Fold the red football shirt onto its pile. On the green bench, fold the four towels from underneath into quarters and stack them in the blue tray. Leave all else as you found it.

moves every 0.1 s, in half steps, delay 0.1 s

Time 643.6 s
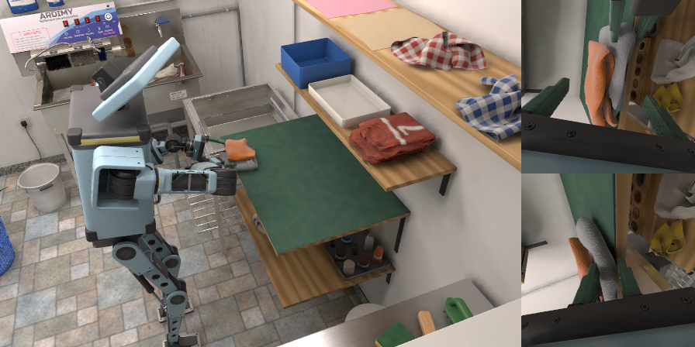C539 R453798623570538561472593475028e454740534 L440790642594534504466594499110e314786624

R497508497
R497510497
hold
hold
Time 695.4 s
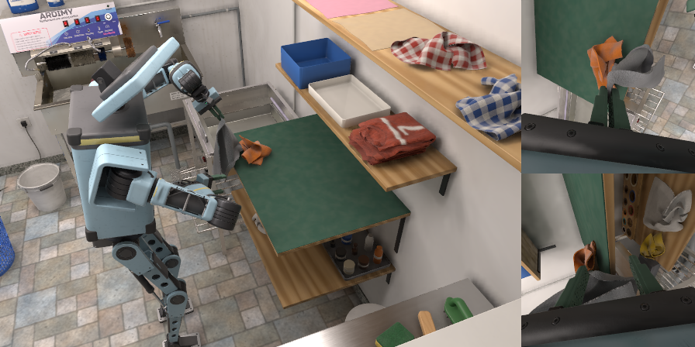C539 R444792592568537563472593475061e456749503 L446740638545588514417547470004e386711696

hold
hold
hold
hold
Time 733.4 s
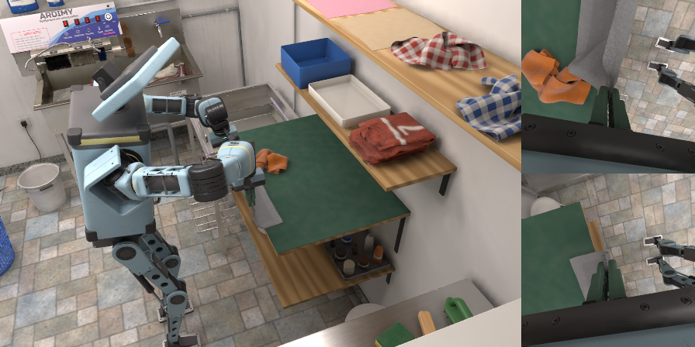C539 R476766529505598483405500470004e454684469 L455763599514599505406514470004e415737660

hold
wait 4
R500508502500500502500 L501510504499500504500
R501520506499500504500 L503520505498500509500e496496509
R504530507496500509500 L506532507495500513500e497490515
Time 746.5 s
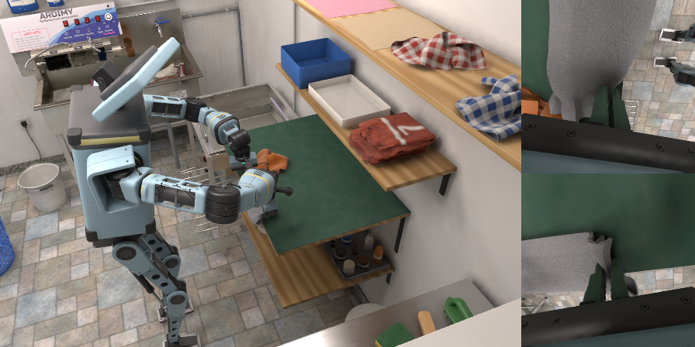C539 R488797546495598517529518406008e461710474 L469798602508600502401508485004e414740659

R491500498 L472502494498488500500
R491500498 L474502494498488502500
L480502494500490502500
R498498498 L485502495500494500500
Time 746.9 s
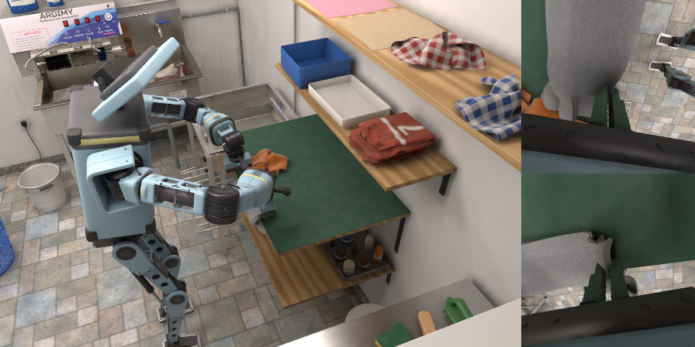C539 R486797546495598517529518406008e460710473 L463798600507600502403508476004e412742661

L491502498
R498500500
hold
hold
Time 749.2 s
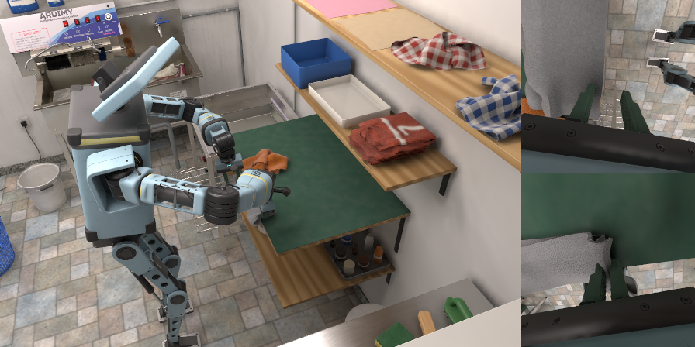C539 R486797546495598517529518406008e460710473 L454798599508600501402508483038e410743664

L491474498
L502456508
L504446520e506466517
L506444536500498502504
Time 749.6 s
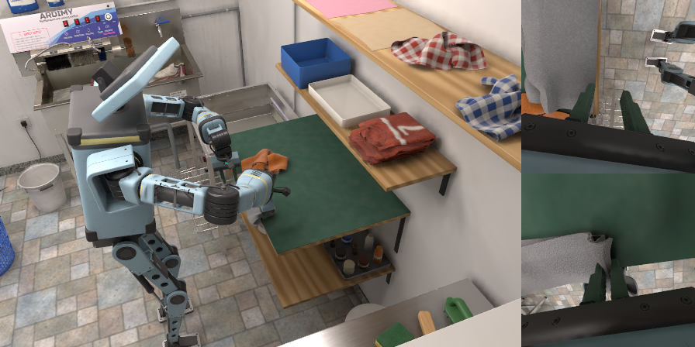C539 R486797546495598517529518406008e460710473 L452793598508600501402508483038e410742665

L511448551500496502500
L512456561500494500503
L513462569500494500500
L516464572500494500503
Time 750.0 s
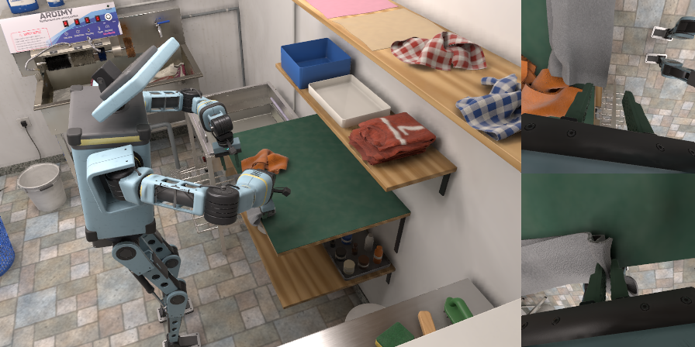C539 R486797546495598517529518406008e460710473 L454781608507600501402508481045e408735672

L517464574502494500500
L516464572502494500503
L514466573500492500500
L514464573500492500503
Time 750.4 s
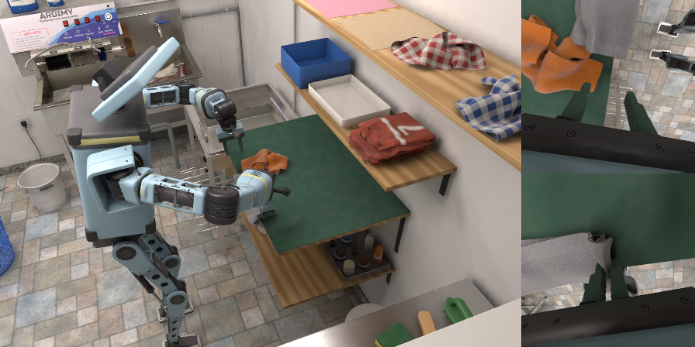C539 R486797546495598517529518406008e460710473 L457774624507600502403508476051e403729680

L517464574500494500500
L515470564500496500500
L511476551500496502500
L507484529
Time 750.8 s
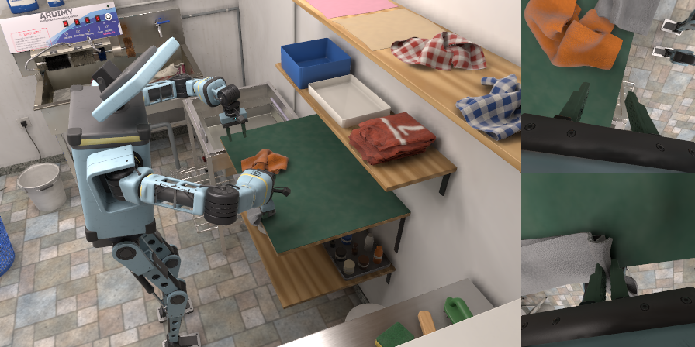C539 R486797546495598517529518406008e460710473 L461766639507600502404508472054e398725686

L503494512502498500500
L500500502502498500503
L500500500
hold
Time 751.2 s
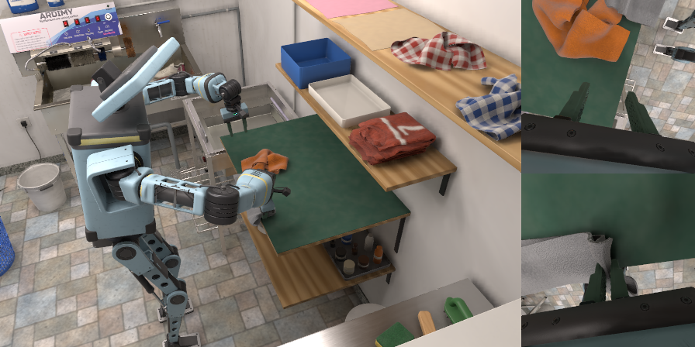C539 R486797546495598517529518406008e460710473 L461764643507600503405507470055e397724687

hold
hold
R499490504498500498500 L500500508
R498480509496500499500 L500500518
R495474515494500499500 L502500528
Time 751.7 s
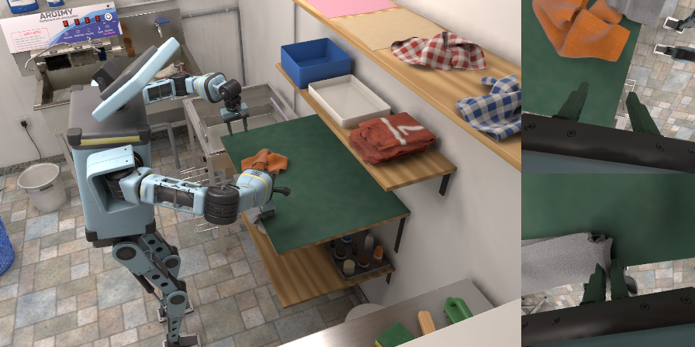C539 R486796546495598517529517406008e460709473 L461764644507600503405507470057e397724688

R494472520494500499500 L502502536
R493470524495500497500e508474525 L503500540
R492468530495500497500 L502500538
R489468535494500499500 L501500539
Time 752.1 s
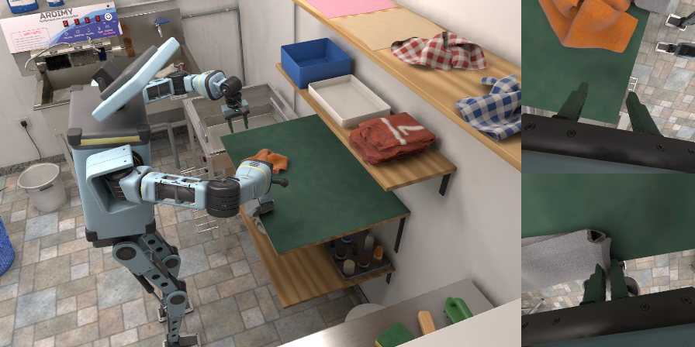C539 R485790550496599513530513405008e462705477 L462764651507600503405507470057e394723690

R487470542492500500500 L501500541
R486472548491500498500 L502500538
R485474553491500496500 L502500538
R484478557489500496500 L501500531
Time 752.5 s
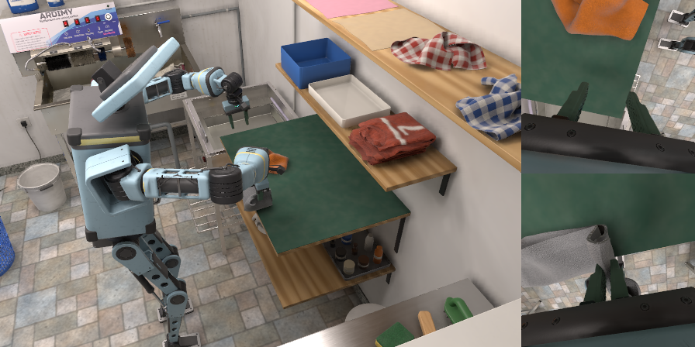C539 R482783559497600508530508405008e464701486 L462764660507600503405507470057e391722692

R483482561489500496500 L501500522
R482488564487500497500
R483494563487500497500 L501500504
R483500563487500495500
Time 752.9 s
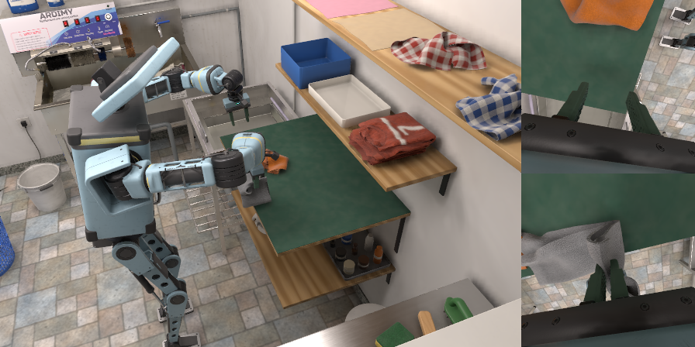C539 R479780572500600499530499405008e465698501 L462764665507600503405507470057e389722694

R483508561487500495500
R483512559487500495500
R486516554487500495500
R486522548487500495500e480512576
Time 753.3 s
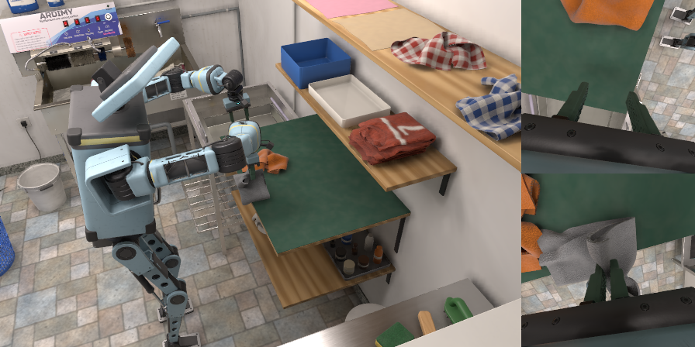C539 R475781586503599489530489405008e464699520 L463764665507600503405507470057e389722694

R487524544487500495500e477514573
R490524539488500494500e478520564
R491526531489500496500e478524556
R493528524489500496500
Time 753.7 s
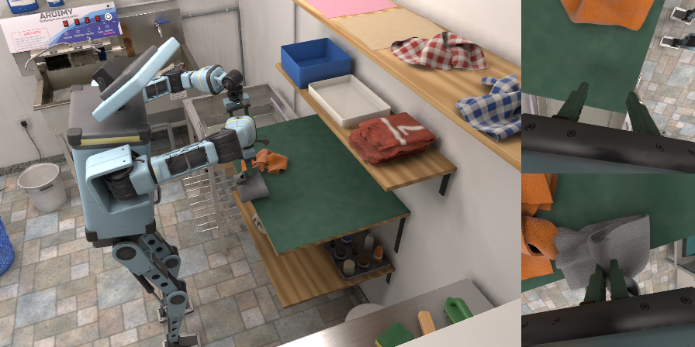C539 R473786595506598480529479407008e459703536 L463764665507600503405507470057e389722694

R495526522489500496500
R496526517491498496500
R496520511493498495500
R499512504495500497500
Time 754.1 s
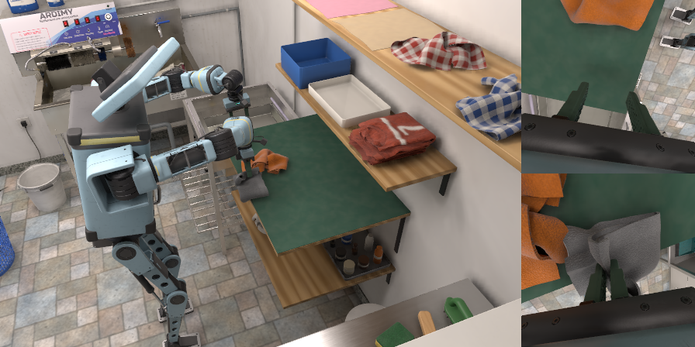C539 R472791600509596473529471409008e455708545 L463764665507600503405507470057e389722694

hold
hold
hold
R500500500
R500500500500500502508
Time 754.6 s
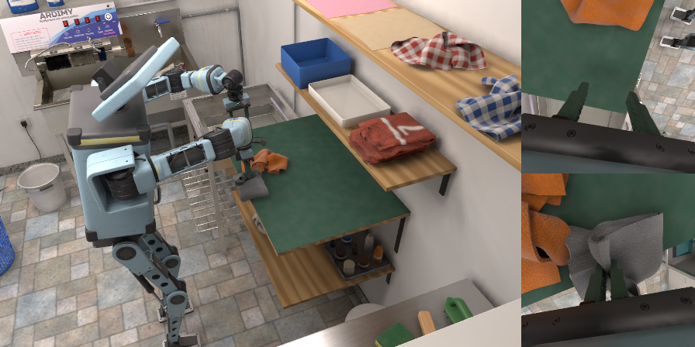C539 R471793601510595471528469409008e454710547 L463764665507600503405507470057e389722694

R499500504507500505500
R496500511513500505514
R495500515518500506500
R495502515522500505514
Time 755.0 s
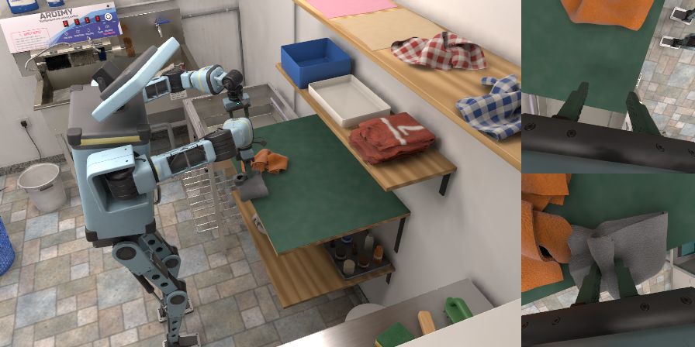C539 R471793602507597476529475408030e455710545 L463764665507600503405507470057e389722694

R493506516522500507500
R494506518522500507513
R495508515520500508500
R495508515518500506500
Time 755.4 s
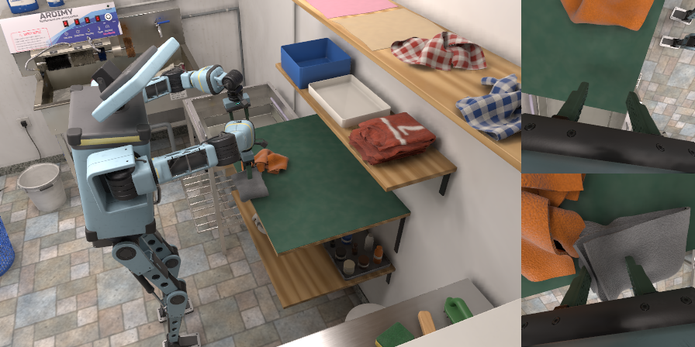C539 R470794605503600491530491405056e458710540 L463764665507600503405507470057e389722694

R496506517511500504500
R493502522
R491502525
R491502525
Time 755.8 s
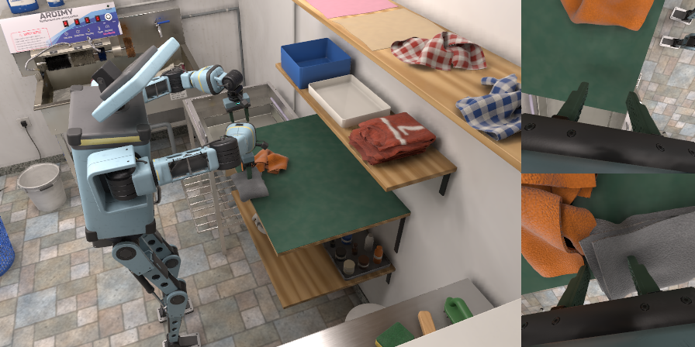C539 R469795609500600500530500405056e458712538 L463764665507600503405507470057e389722694

R493500522
R493498522
R493500522
R493500522
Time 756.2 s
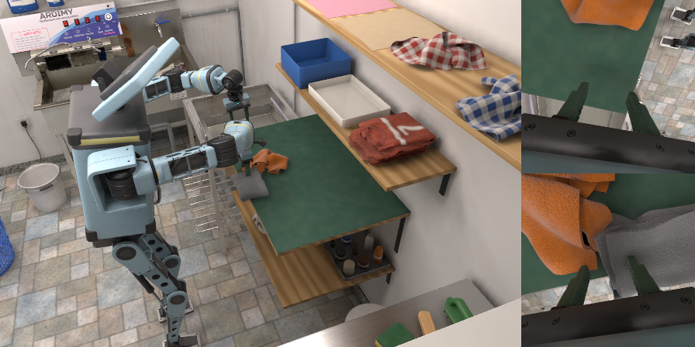C539 R467795614500600500530500405056e456713543 L463764665507600503405507470057e389722694

R497500515
hold
hold
hold
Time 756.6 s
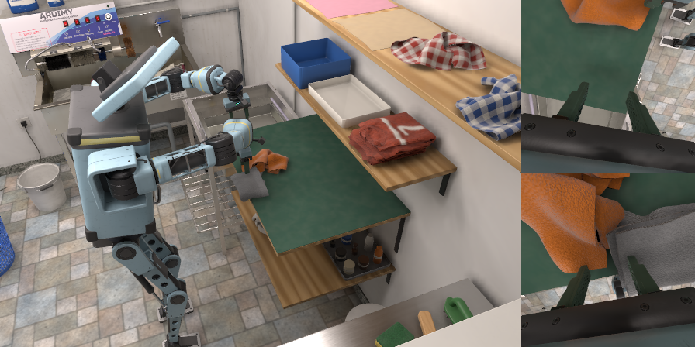C539 R466795617500600500530500404056e454714546 L463764665507600503405507470057e389722694

hold
R500482500
R500464498
R503446495
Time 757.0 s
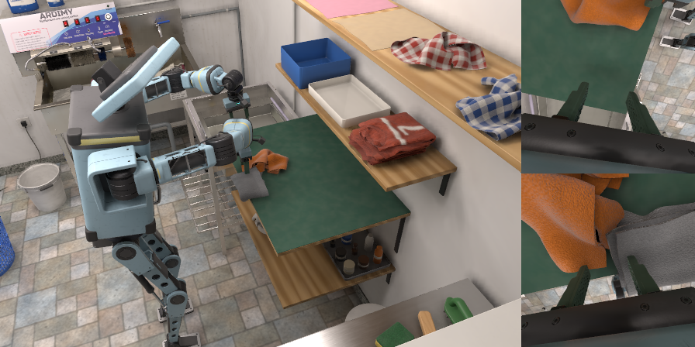C539 R466794617500600500530500405056e454713546 L463764665507600503405507470057e389722694

R508440492500502500500
R518446488500514500500
R524462480500526500500 L500502498
R531474475500532500500 L500506490500502500500
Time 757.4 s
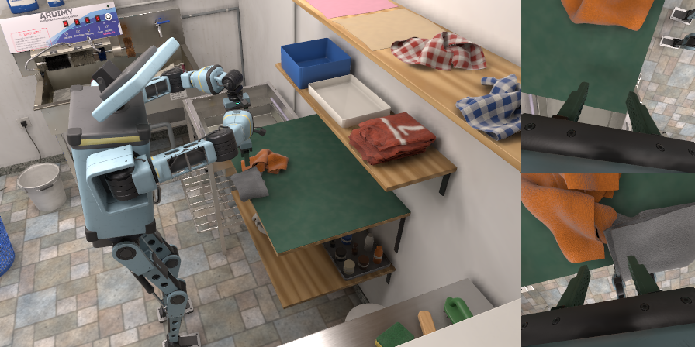C539 R468782616500600500526500403056e456706542 L462764665507600503405507470057e389722694

R537480471500534500500 L500510480498506502500
R538482469500534500500 L497518470499508504500
R536484469500534500500 L496524462499510504500
R536484469500534502500 L496526456499512504500
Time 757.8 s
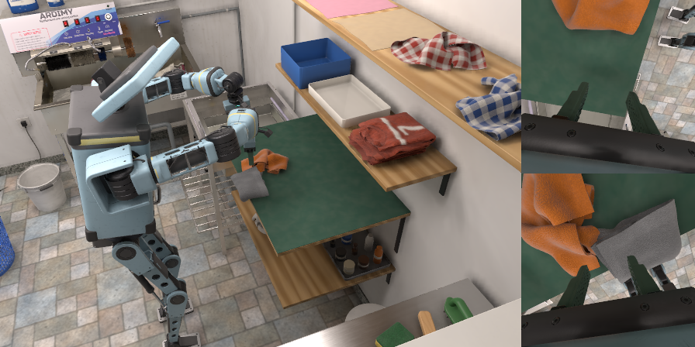C539 R475777610500600500501500400056e459703537 L462766661505600502404506473057e391723692

R536482469500534502500 L496526456499512504500
R539482471500534500500 L496526456499512504500e515506486
R537484471500532500500 L495526458499512504500
R530488477500526500500 L496520466498510502500
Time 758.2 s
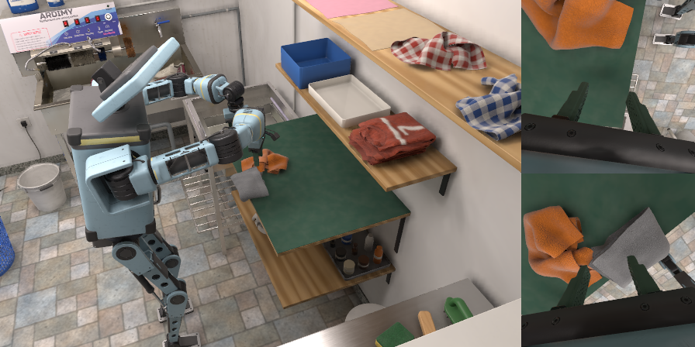C539 R483774603500600500475500403056e461701532 L461772651502600501402502482057e394726689

R521492483500518500500 L496516474498506502500
R510494492500510500500
L500502498
L500500500
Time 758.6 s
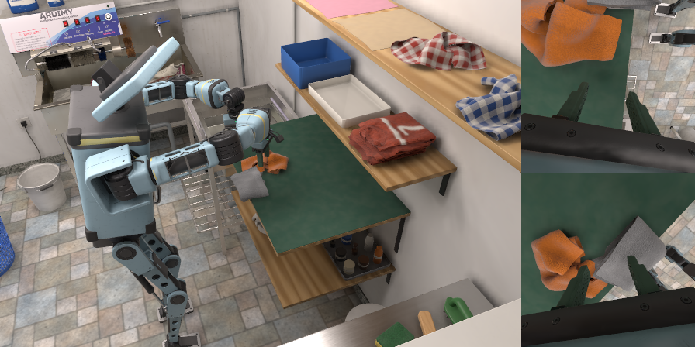C539 R488771599500600500461500408056e461700529 L461775646500600500401500487057e396727687

hold
R502500500 L502500500500502500500
R505500493500502500500 L502502498500508500500
R510498488500508500500 L503504493500514500497
R516496480500512500500 L503508487502522500500
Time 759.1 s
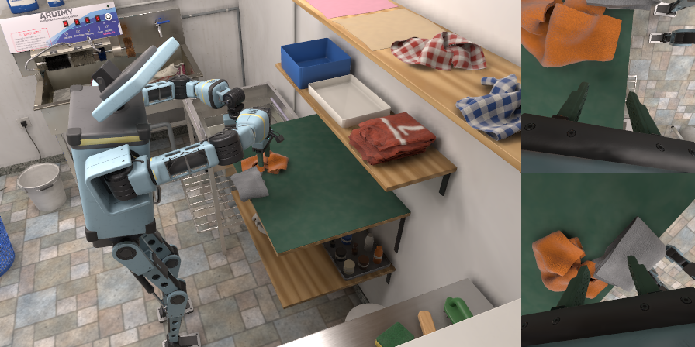C539 R488771599500600500461500408056e462700528 L461776646500600500401500489057e396727687

R519494473500516500500 L503510485502528502500
R520494469500518500500 L503512485500532502500
R522494470500518500500 L505512485500534500500
R522496470500516500500e504488483 L505512485500532500500
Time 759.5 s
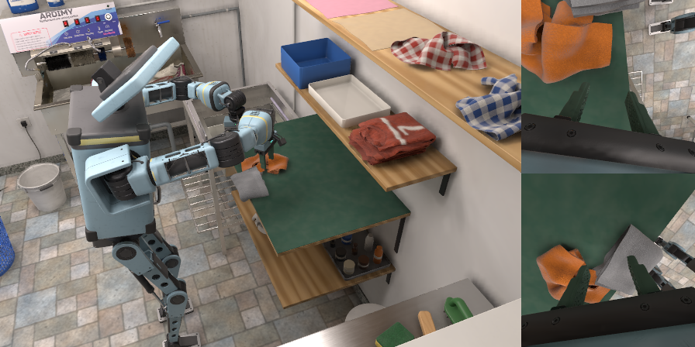C539 R492770593500600500451500413056e463699524 L461778643500600501400500509054e398728685

R522496470500516500500e504488483 L503510485500532502497
R518494478500514500500e503494485 L503510485502532502497
R513496483500510500500 L505510485502532500500
L505512485500532500500
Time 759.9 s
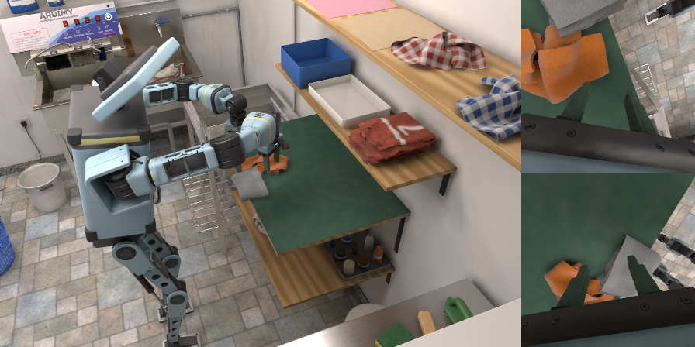C539 R497769587500600500441500419056e463697520 L462780639499600502406499533051e400728683

L503514485500532502500
L503512485500532500500
R500500500 L505510485500532500500
L505510485500532500500
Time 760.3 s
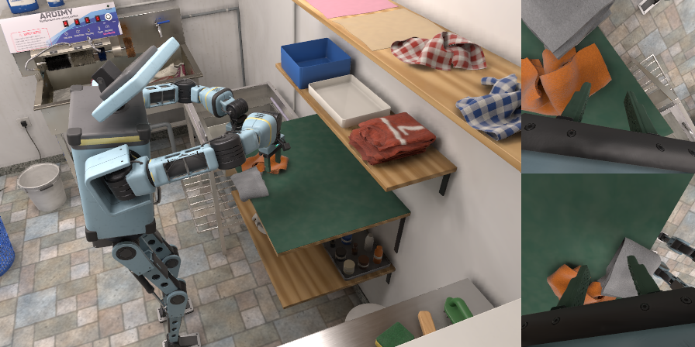C539 R497769586500600500439500421056e464697519 L463783636499600502416498555051e402729681

L505512485502532500497
L505512485502532502500
L505510485500532502500
L505510485500532500500
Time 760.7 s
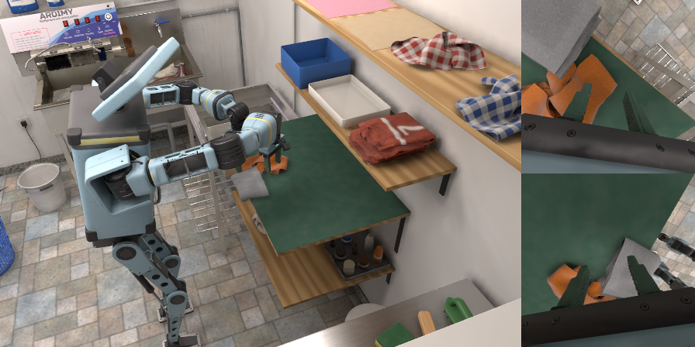C539 R497769586500600500439500421056e464697519 L464785633499600503432497574048e404730679

L503512485500532500500
L503512485500532500500
L503512485500532500497
L505512485502532502500
